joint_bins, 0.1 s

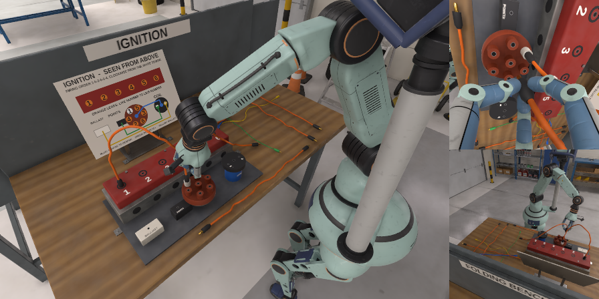R joints -49 18 100 -31 56 97, 390 317 1055, 30 -16 -94, 80 -49 34, 11, tips 0 -13 145, 13 6 146, -12 7 146. Torso joints 275. Base. Camera 4 670 1621, 43 -58 -69, -80 -60 1

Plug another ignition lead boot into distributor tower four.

128 134 130 123 119 134 0 128 128 128 128 128 128 128 128 128 128 128 128 128
